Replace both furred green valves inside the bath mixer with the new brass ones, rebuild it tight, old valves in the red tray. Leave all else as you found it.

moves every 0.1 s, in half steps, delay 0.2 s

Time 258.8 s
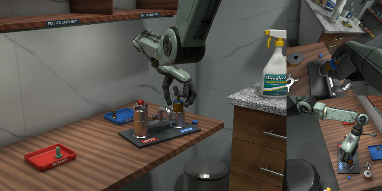C517 R530606570500600501597500475047t519523649i531589650m508589650r487549580e525538491

R501498498499560502500
R501498498499550502500
R500498500499538502500
R500498500499520502500
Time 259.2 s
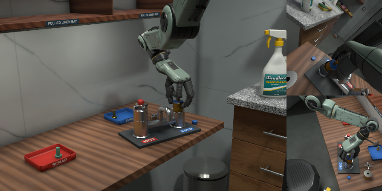C517 R531606570501600501572500430047t519523649i531589650m508589650r487549580e524523508

R498498499499506502500
hold
hold
Rt500502500i500498500m500498500
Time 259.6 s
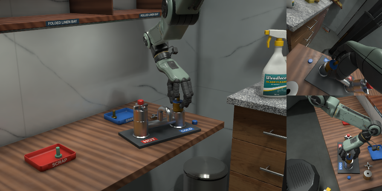C517 R531606570500600500558500418047t519523649i531589650m508589650r487549580e525516514

R502502501t500504500i500495500m500495500
R502502501500498500500t500504500i500495500m500495500
R500500500t500504500i500495500m500495500
Rt500504500i500495500m500495500
